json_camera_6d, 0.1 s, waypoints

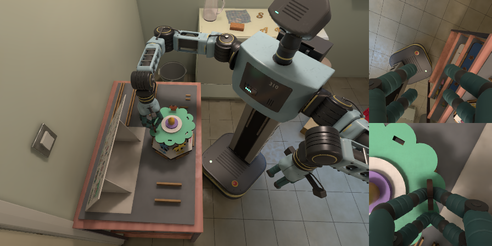R -138 4 892, 6 71 70, -91 32 -25, 0, tips 18 -8 130, 19 7 131, -19 5 130, -19 -5 130. L 304 168 638, 0 54 84, -94 28 -18, 33, tips 19 25 131, 19 -25 131, -19 -25 131, -19 25 131. Base. Camera 936, 0 -54 -84
{"right": {"position": [-0.138, 0.004, 0.892], "rotation": [0.403, 0.625, -0.669, -0.913, 0.320, -0.252], "gripper": 0.000, "thumb": [0.018, -0.008, 0.130], "index": [0.019, 0.007, 0.131], "middle": [-0.019, 0.005, 0.130], "ring": [-0.019, -0.005, 0.130]}, "left": {"position": [0.304, 0.168, 0.638], "rotation": [0.333, 0.794, -0.508, -0.943, 0.283, -0.177], "gripper": 0.033, "thumb": [0.019, 0.025, 0.131], "index": [0.019, -0.025, 0.131], "middle": [-0.019, -0.025, 0.131], "ring": [-0.019, 0.025, 0.131]}, "base": [0.000, 0.000, 0.000]}

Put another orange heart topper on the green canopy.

{"right": {"position": [-0.137, 0.004, 0.893], "rotation": [0.412, 0.709, -0.572, -0.911, 0.321, -0.259], "gripper": 0.001, "thumb": [0.018, 0.015, 0.117], "index": [0.020, -0.029, 0.105], "middle": [-0.019, -0.027, 0.105], "ring": [-0.019, 0.028, 0.105]}, "left": {"position": [0.303, 0.168, 0.638], "rotation": [0.333, 0.794, -0.509, -0.943, 0.283, -0.177], "gripper": 0.033, "thumb": [0.019, 0.024, 0.131], "index": [0.019, -0.025, 0.131], "middle": [-0.019, -0.025, 0.131], "ring": [-0.019, 0.025, 0.131]}, "base": [0.000, 0.000, 0.000]}
